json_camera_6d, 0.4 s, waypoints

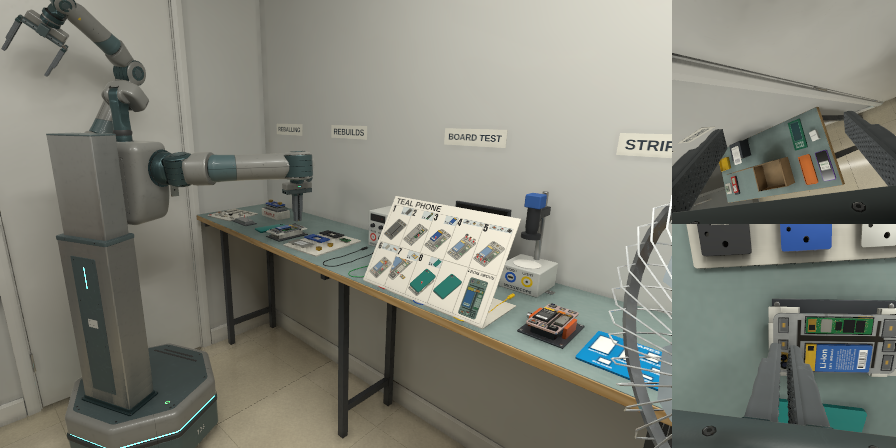R -175 -27 1846, -1 96 26, -82 14 -55, 8. L -1135 -602 1483, -67 71 24, 69 46 56, 128. Base. Camera 1345, 0 -97 -26
{"right": {"position": [-0.175, -0.027, 1.846], "rotation": [0.569, 0.222, -0.792, -0.822, 0.143, -0.551], "gripper": 0.008}, "left": {"position": [-1.135, -0.602, 1.483], "rotation": [-0.286, -0.539, 0.792, 0.688, 0.459, 0.562], "gripper": 0.128}, "base": [0.000, 0.000, 0.000]}

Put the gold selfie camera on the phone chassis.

{"right": {"position": [-0.170, -0.013, 1.845], "rotation": [0.665, 0.198, -0.720, -0.747, 0.174, -0.642], "gripper": 0.007}, "left": {"position": [-1.135, -0.602, 1.484], "rotation": [-0.287, -0.539, 0.792, 0.689, 0.459, 0.561], "gripper": 0.128}, "base": [0.000, 0.000, 0.000]}
